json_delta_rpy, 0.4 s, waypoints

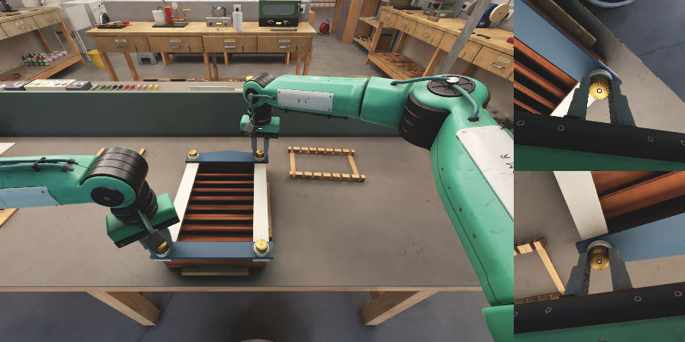R 684 -8 100, 1 -1 -100, 13 99 -1, 25. L 362 213 100, -1 0 -100, -51 86 1, 24. Base. Head 0 44. Camera 138 2 541, 72 0 -70, 0 -100 0

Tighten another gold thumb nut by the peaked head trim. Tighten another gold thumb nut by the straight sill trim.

{"right": {"position": {"x": 0.1, "y": -0.1, "z": -0.1}, "rotation": {"roll": 0.7, "pitch": -0.1, "yaw": -57.0}, "grip": 0.00}, "left": {"position": {"x": 0.0, "y": 0.1, "z": 0.1}, "rotation": {"roll": -0.6, "pitch": -0.6, "yaw": -56.7}, "grip": 0.00}}
